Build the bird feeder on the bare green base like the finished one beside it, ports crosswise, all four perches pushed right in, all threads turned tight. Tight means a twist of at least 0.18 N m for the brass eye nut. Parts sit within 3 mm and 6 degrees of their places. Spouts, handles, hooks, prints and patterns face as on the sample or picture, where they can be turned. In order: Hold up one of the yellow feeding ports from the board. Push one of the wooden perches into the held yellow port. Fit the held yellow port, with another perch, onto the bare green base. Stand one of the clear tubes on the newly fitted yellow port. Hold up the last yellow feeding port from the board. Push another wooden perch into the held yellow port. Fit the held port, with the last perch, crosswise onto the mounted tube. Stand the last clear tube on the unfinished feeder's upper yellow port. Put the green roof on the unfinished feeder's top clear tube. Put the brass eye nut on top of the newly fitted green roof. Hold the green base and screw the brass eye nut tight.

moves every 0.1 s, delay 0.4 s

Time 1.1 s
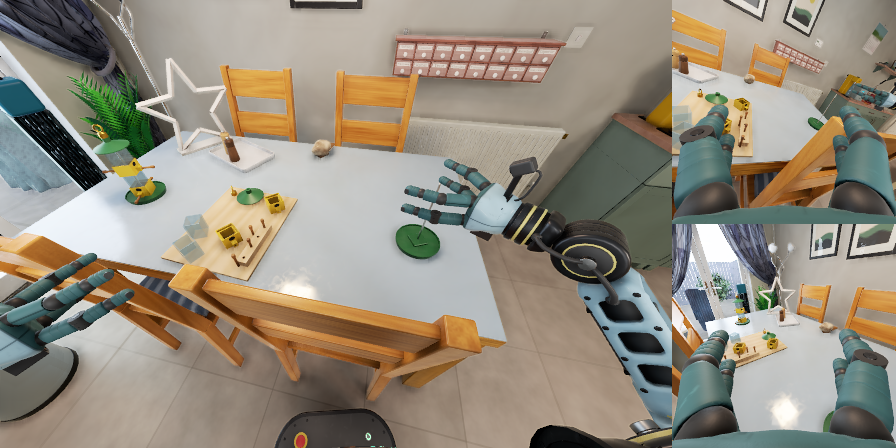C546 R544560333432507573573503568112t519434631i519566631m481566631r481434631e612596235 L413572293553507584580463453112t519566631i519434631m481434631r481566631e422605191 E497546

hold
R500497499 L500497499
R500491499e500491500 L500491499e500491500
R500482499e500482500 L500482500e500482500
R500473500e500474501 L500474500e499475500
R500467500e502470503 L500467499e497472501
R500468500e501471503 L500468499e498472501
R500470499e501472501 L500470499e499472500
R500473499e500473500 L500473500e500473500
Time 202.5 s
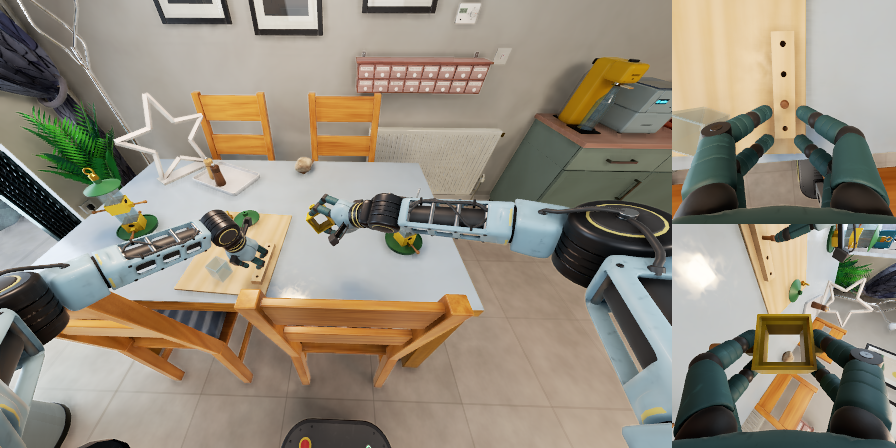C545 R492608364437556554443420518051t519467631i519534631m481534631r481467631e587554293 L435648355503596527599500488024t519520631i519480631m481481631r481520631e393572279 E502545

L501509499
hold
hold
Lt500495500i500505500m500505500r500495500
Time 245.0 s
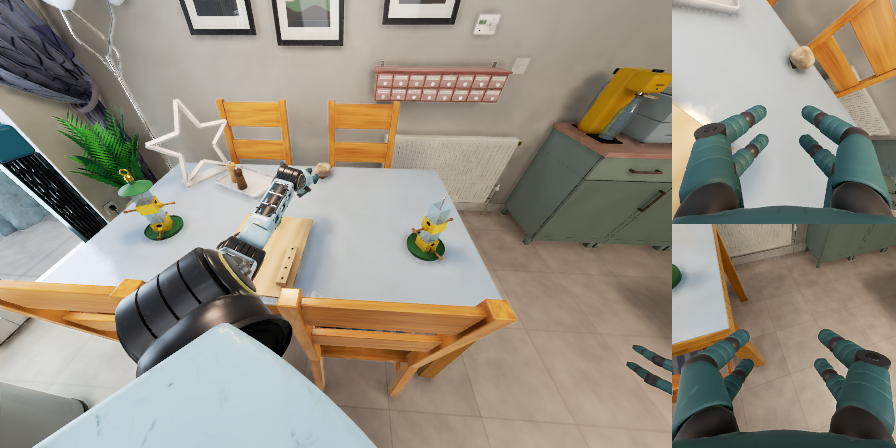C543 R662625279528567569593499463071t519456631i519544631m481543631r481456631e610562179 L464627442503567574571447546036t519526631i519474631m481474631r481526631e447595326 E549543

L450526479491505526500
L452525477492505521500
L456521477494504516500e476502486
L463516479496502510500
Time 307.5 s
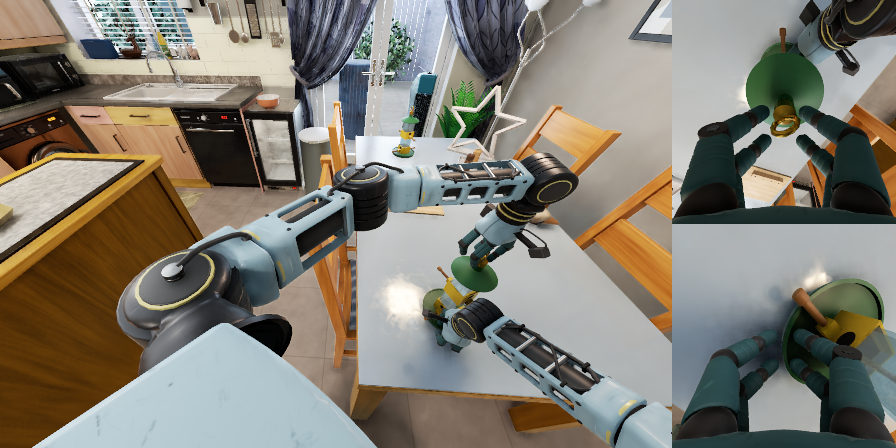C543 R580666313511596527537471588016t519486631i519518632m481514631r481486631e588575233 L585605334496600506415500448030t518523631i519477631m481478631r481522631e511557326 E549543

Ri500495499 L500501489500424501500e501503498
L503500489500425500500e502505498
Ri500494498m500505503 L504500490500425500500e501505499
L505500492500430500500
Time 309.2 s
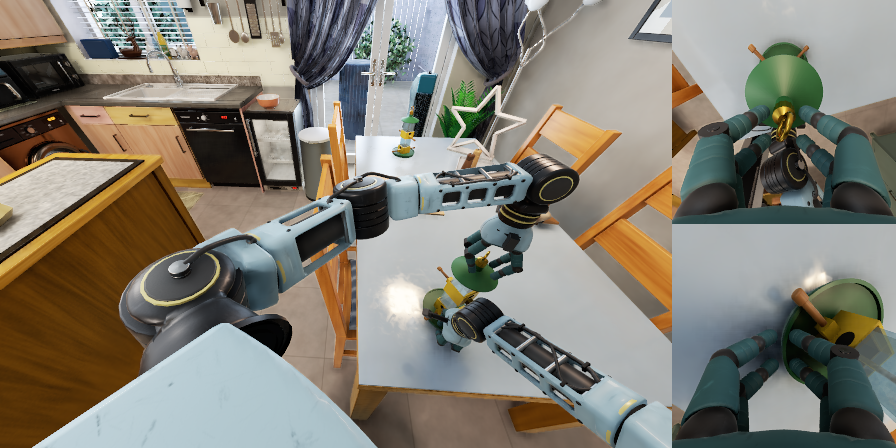C543 R580665313511596527537471588011t519486631i519513631m481514631r481486631e588575233 L585605326497600492592500461025t518521631i519479631m481480631r481520631e511561326 E549543

Lt500485493i500524489m500522489r500479490
Ri500499500 Lt500484493i500525488m500520489r500480490
L499500500500502500500t500484493i500526487m500515492
L498500501500513500500i500525488
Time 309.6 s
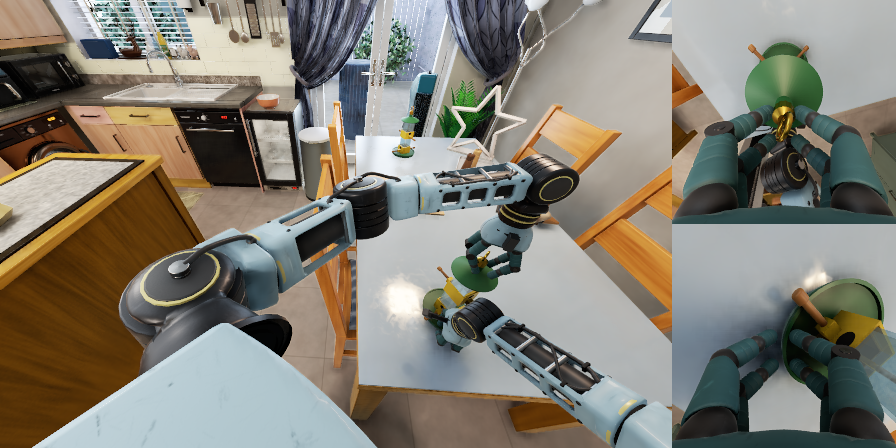C543 R580665313511596527537471588012t519486631i519514631m481514631r481486631e588575233 L585605326497600492592500460018t518517631i519483631m481487630r481514630e511561326 E549543

L496500502500527500500r500486493
L495500504500545500500t500484494
L494500506500560500500
L494500508500569500500
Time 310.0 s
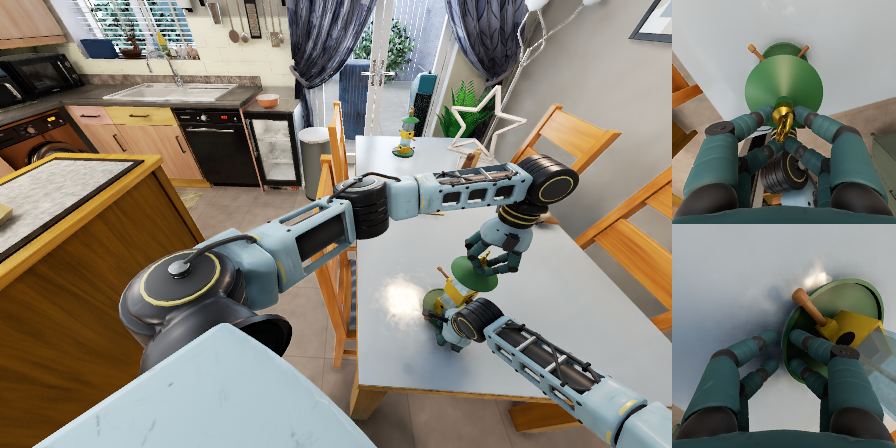C543 R580665313511596527537471588012t519486631i519514631m481514631r481486631e588575233 L585605326497600492591500459015t518516630i519484631m481495627r481506627e511561326 E549543

L495500510500574500500e501492501
Ri500499500 L497500511500575501500e501491500
Ri500500501 L499500511500576501500e502491500
Ri500500501 L501500510500576500500e500494501
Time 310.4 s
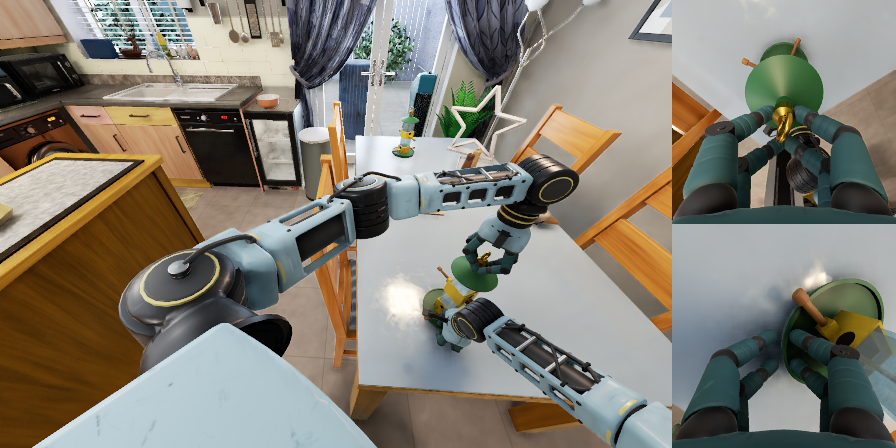C543 R580665313511596527537471588012t519486631i519514631m481514631r481486631e588575233 L583605328493600495551500414015t519516630i519484631m481495627r481506627e511560326 E549543

Ri500500501m500506502 L504500510500576500500e499495501
Ri500500499 L506500509500576500500e499495501
Ri500501500 L507500508500575500500
L509500506500575501500
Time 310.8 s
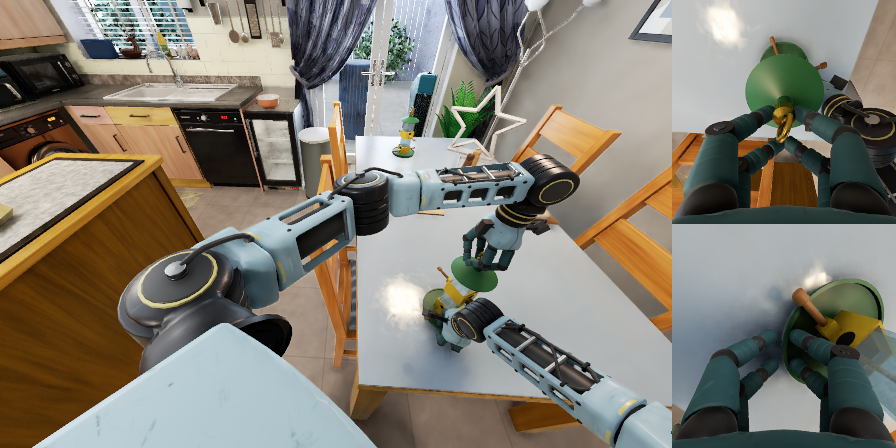C543 R580666313511596527537471588012t519486631i519514631m481515631r481486631e588575234 L583605331491600502480500402015t519516630i519484631m481495627r481506627e511558326 E549543

Rm500505502 L510500504500575501500
L510500502500576500500
L510500499500576500500
L509500497500576500500e501498501
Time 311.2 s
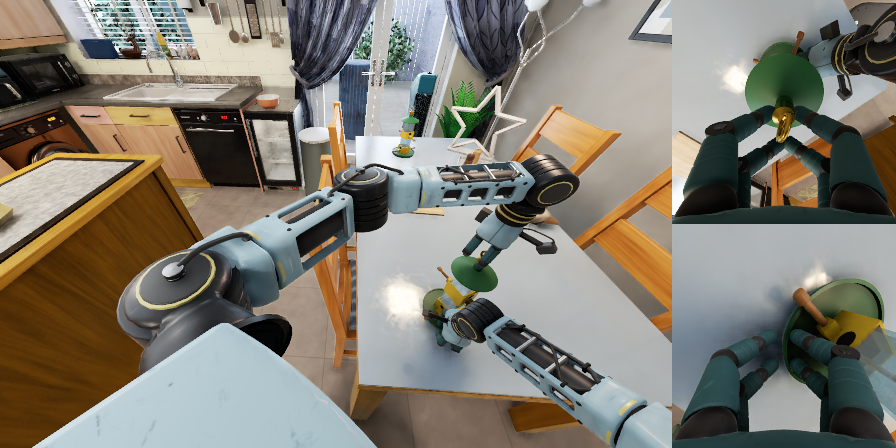C543 R580666313511596527537471588012t519486631i519514631m481515631r481486631e588575233 L585605334496600507413500450015t519516630i519484631m481495627r481506627e511556327 E549543

L509500495500576500500e501497500
L508500493500576500500e501496500
Rm500504502 L506500492499576500500
L504500490500576500500
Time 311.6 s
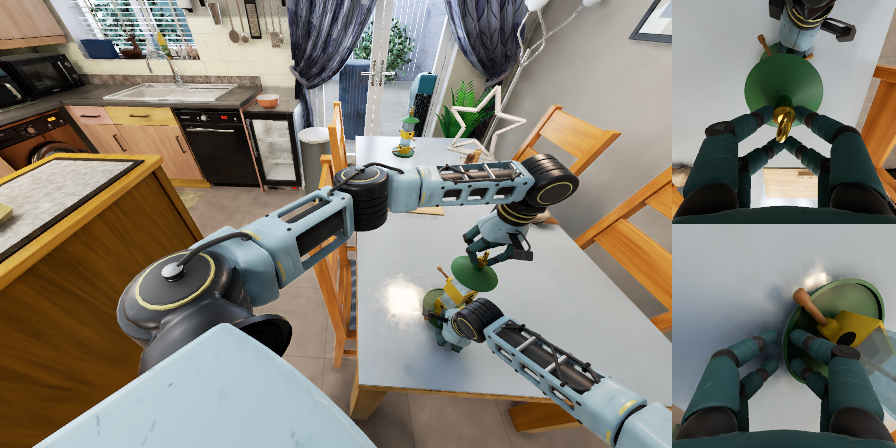C543 R580666313511596527537471588012t519486631i519514631m481515631r481486631e588575233 L589605334503600508409500542015t519516630i519484631m481495627r481506627e511556327 E549543

L502500490500576500500
L499500489500576500500
L497500490500575500500
L495500490500575501500e503498498
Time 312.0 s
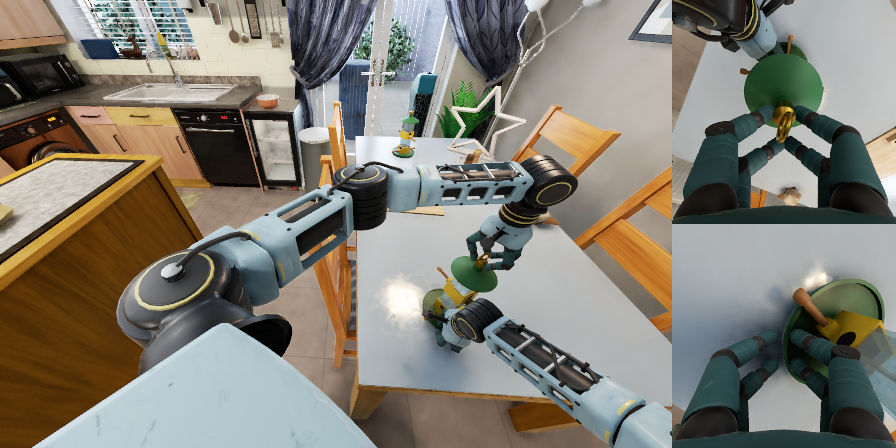C543 R580666313511596527537471588012t519486631i519514631m481515631r481486631e588576233 L591605331508600502472500596015t519516630i519484631m481495627r481506627e511556327 E549543

L493500491500574501500e503498498
L493500493500565500500e503498499
L494499495499553500500e500498499
Rm500504502 L495499497499534500500
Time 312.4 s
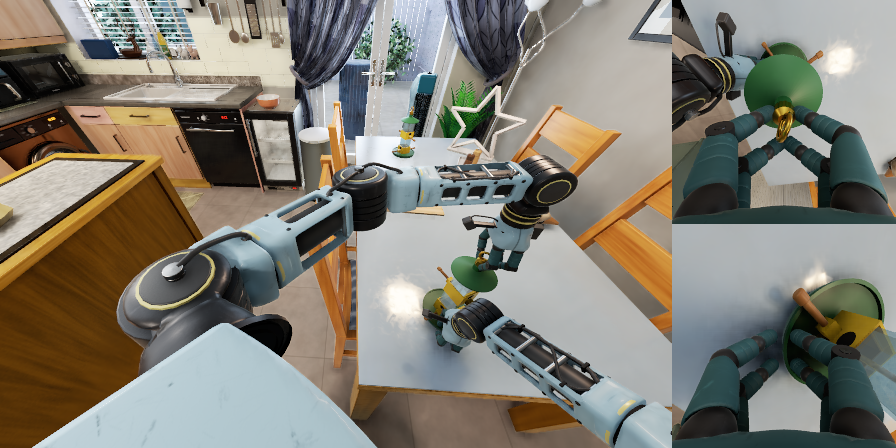C543 R580666313511596527537471588012t519486631i519514631m481515631r481486631e588576233 L591605328507600497545500589015t519516630i519484631m481495627r481506627e511557327 E549543

hold
Ri500501501
hold
hold
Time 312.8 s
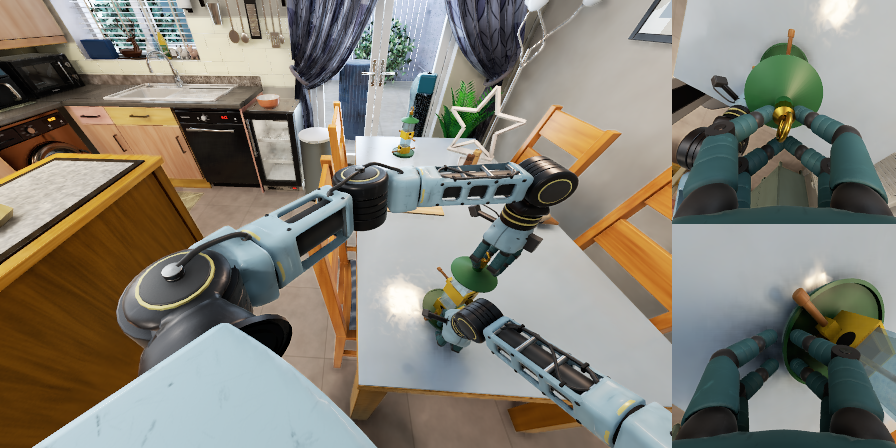C543 R580666313511596527537471588012t519486631i519514631m481515631r481486631e588576233 L589605326503600493592500539015t519516630i519484631m481495627r481506627e511556327 E549543

hold
L500500500t500492497i500513495m500507497r500493497
Lt500499500i500499500m500499500r500499500
Lt500502500i500498500m500498500r500502500
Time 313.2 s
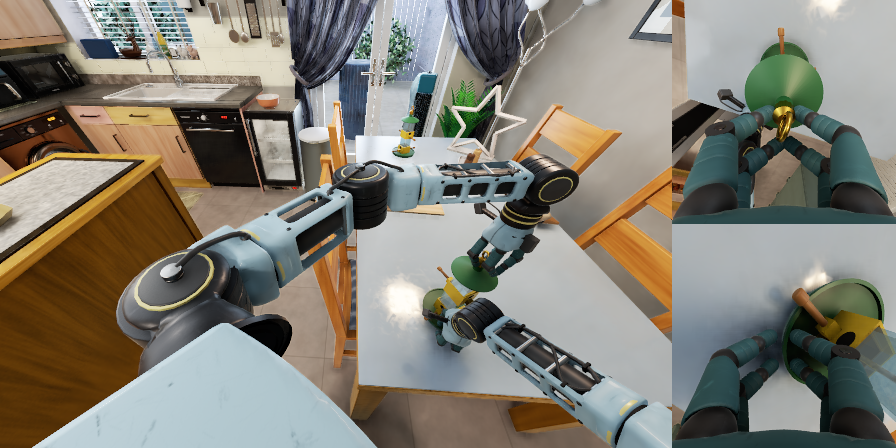C543 R580665313511596527537471588012t519486631i519514631m481515631r481486631e588575233 L588605326502600492595501530016t519516630i519484631m481495627r481507627e511555327 E549543

Lt500504500i500496500m500496500r500504500
Rm500503502 Lt500506500i500495500m500490501r500509501
Lt500506500i500495500m500488502r500511502
Ri500501501 Lt500503500i500497500m500489503r500511503
Li500499500m500492502
Rm500503502 L501500500500493500500r500505501
L502500501500481500500m500497501r500503501
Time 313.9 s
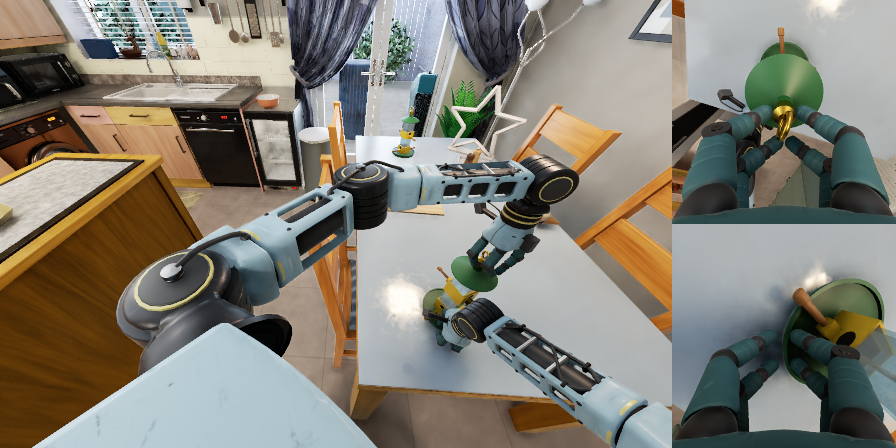C543 R580665313511596527537471588012t519486631i519514631m481515631r481486631e588575233 L588605326502600492595500530026t519521631i519479631m481488628r481512628e511555327 E549543

L504500503500464500500
L506500505501447500500
Ri500502501 L506500507501434500500m500499500
Rm500502502 L506500508500428500500e502500499
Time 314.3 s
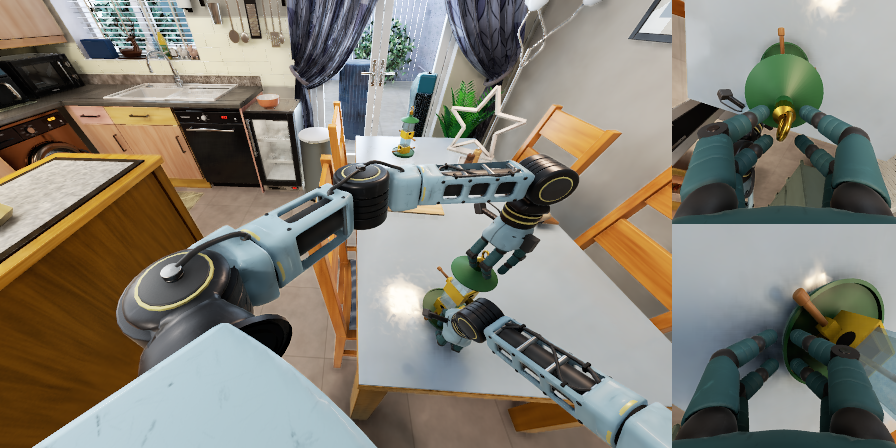C543 R580665313511596527537471588012t519486631i519514631m481515631r481486631e588575233 L589605326503600492593501537030t519523631i519477631m481479631r481522631e511556327 E549543

L504500509500425499500e499498501
L503500511500425499500
L500500511500425500500
L498500511500425500500
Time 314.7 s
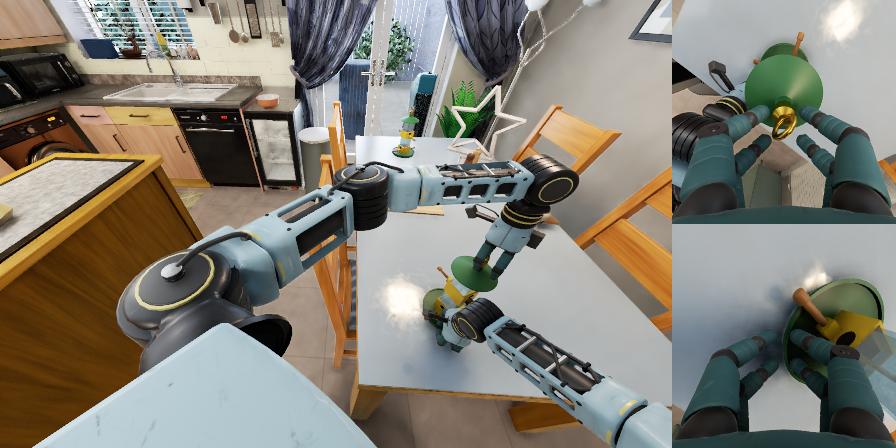C543 R580665313511596527537471588012t519486631i519514631m481515631r481486631e588575233 L590605328506600496551500586030t519523631i519477631m481477631r481523631e511556327 E549543

Rm500502501 L495501510500424500500
L493501508500424500500e502500499
L492500507501424500500e500497499
L491500505501425500500
